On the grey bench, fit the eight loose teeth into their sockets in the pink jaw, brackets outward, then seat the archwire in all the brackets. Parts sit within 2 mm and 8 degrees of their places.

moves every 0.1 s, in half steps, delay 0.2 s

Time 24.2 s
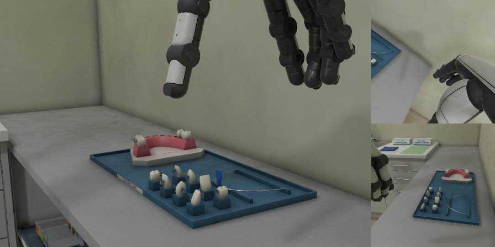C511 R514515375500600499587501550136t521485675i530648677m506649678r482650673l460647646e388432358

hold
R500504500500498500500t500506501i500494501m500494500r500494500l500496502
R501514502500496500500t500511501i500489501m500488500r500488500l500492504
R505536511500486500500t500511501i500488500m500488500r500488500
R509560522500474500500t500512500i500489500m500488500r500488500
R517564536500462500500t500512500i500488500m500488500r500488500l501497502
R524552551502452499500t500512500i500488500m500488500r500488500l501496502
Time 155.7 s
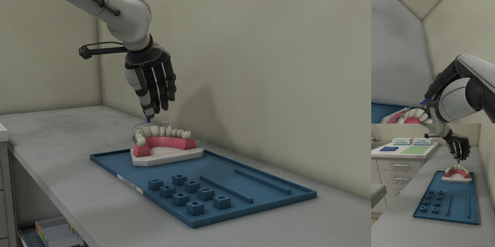C511 R477550546519596523494478597000t522556676i530576678m506576677r483571673l461574655e404463429

hold
R498498496
R498500496499494498500
R498502494497490499500
R500506496498490501500
R500508496498490501500
R500508496
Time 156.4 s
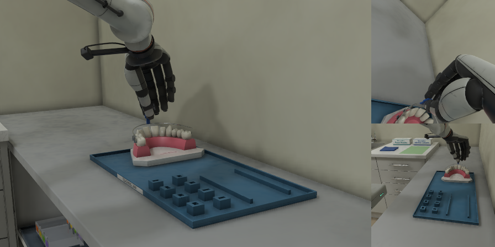C511 R477551546518596523488479597000t522556676i530576678m506576677r483571673l461574655e406463430

R499508498500498500500
R499506498500502500500
R498502496500508500500
R498500496500512500500
R497500497500510500500
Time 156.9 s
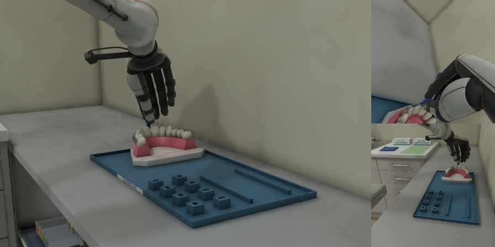C511 R477553546517596522487480597000t522556676i530576678m506576677r483571673l461574655e407464431

hold
R499500498499496498500
R499502498499494498500
R499502498499496498500
R499500498497498499500
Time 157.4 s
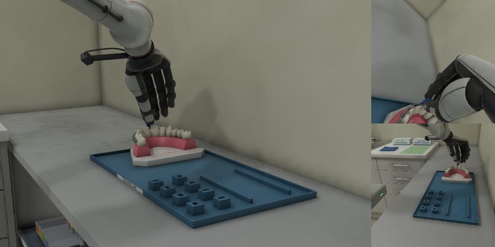C511 R477554546518596521491481598000t522556676i530576678m506576677r483571673l461574655e405463431

R499500498497498499500
R499500498497500499500
R498502496497500499500
R498502496499500498500
R498500496499500498500
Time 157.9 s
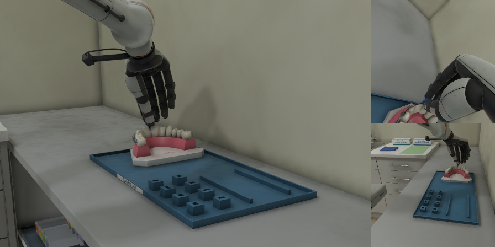C511 R477555546519596519489483598000t522556676i530576678m506576677r483571673l461574655e406464432

hold
hold
hold
hold
R501498497
hold
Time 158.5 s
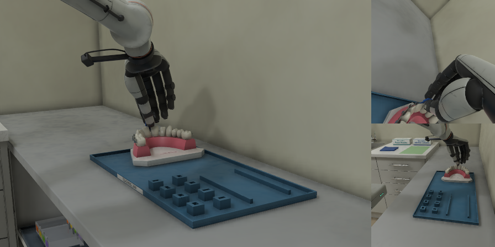C511 R477556546520596518489484598000t522557676i530576678m506576677r483571673l461574655e406464431

R500498496
hold
hold
hold
Rt501502499i500498499
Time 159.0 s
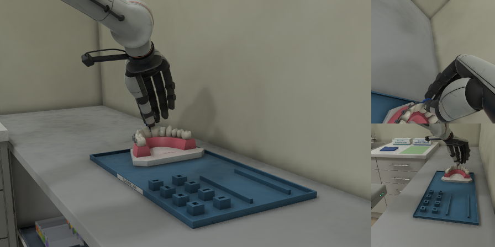C511 R477556545520596518489484598000t522557676i530576678m506576677r483571673l461574655e406464431

Rt500499500i500499500
Ri500501500m500501500r500501500l500501500
R499496498t500498500i500502500m500502500r500502500l500502500
Rt500498500i500502500m500503500r500503500l500503500
Rt500497500i500503500m500504500r500504500l500504500
Rt500497500i500504500m500504500r500507500l500507500
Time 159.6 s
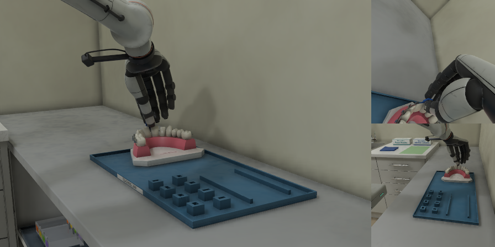C511 R477555545520596518489484598002t521555676i530578678m506577677r483572673l461575655e406464431

Rt500497500m500503500r500509500l500507500
Rr500507500l500507500
hold
Rt500498501i500502500m500503501r500503500l500504500
hold
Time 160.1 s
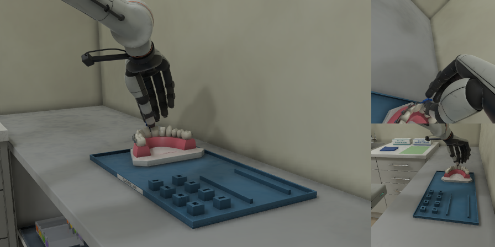C511 R477555545520596518489484598010t521551676i530583678m506582677r483583673l461585655e406464431

Rt500498500m500502500
hold
R498494496
R498492496
R499482498
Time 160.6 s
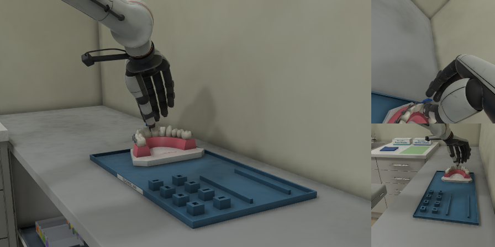C511 R477555545520596518489484598015t521548677i530584678m506584678r483585673l461588655e406464431

R499468498
R494454492t500495500i500505500m500506500r500506500l500506500
R487442479t500493500i500508500m500508500r500508500l500508500
R482440473
R483450475i500503500
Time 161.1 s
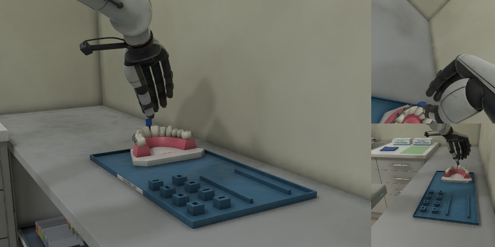C511 R476546544520596518489484598024t521544677i530589678m506590678r483590673l461593655e403462428

R489464483
R494478492
hold
hold
R499498498
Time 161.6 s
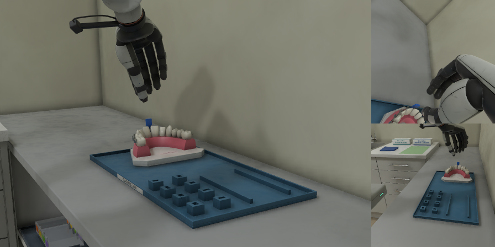C511 R473538540520596518489484598029t521541677i530592678m506592678r482593673l461596655e399460424

hold
hold
hold
hold
hold
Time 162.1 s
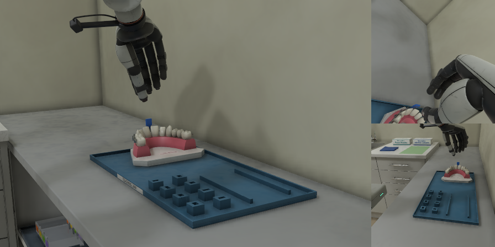C511 R473538540520596518489484598029t521541677i530592678m506592678r482593673l461596655e399460424

hold
hold
hold
hold
hold
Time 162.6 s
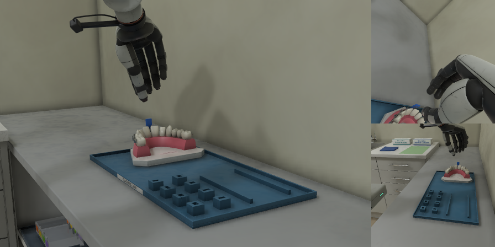C511 R473538540520596518489484598029t521541677i530592678m506592678r482593673l461596655e399460424

done
